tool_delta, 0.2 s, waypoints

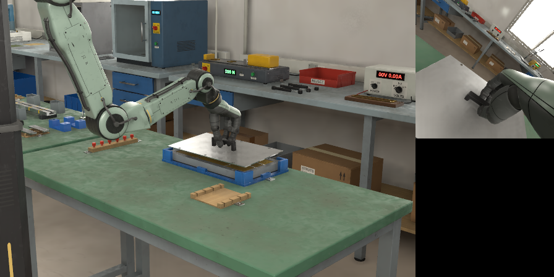R 56 535 1986, 2 100 2, 71 -3 71, 9, tips 20 43 148, 31 71 150, 8 71 149, -13 51 68. Base. Camera 624, 0 26 97, 100 0 0

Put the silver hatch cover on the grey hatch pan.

R500500500500500500491t502517494i498492497m499493497r500500500 B500500500
